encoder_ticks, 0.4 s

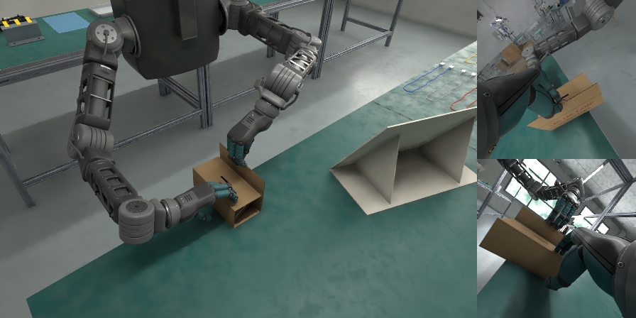R joints 43 32 -21 62 112 -88 -81, 603 -222 855, 5 61 -79, 4 79 61, 65, tips 15 7 124, 21 86 126, 4 87 126, -12 88 122. L joints 81 12 -75 74 98 -65 -32, 550 -113 925, 0 -5 -100, -2 100 -5, 0, tips 17 -41 122, 21 -53 124, 4 -55 124, -13 -53 122. Torso joints 230. Base. Camera 1070 -518 1492, -60 46 -66, 60 80 1
2536,2415,1808,2754,3325,1051,1125,65,15,7,124,21,86,126,4,87,126,-12,88,122,2965,2183,1198,2886,3163,1304,1680,0,17,-41,122,21,-53,124,4,-55,124,-13,-53,122,230,0,0,2048

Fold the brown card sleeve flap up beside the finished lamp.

2531,2418,1801,2758,3313,1055,1131,50,15,7,124,21,86,125,4,70,123,-12,88,122,2967,2218,1191,2916,3157,1275,1686,0,17,-52,118,20,-46,121,4,-52,123,-13,-51,121,229,0,0,2048
